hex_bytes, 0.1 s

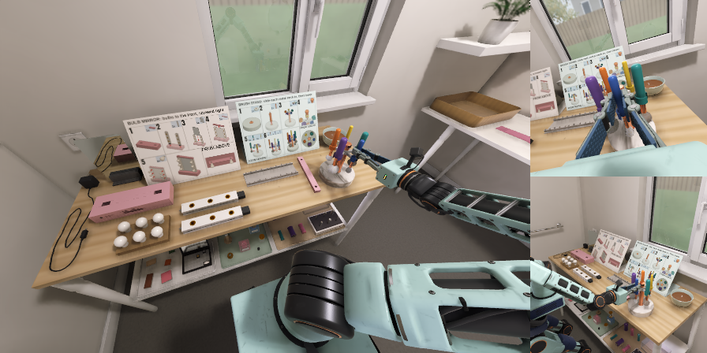R 363 428 535, -37 17 91, 93 0 38, 15. Base. Head -18 47. Camera 623, 0 73 69, 100 0 0

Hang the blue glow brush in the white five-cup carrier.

800800800800800800FFF800800800800800
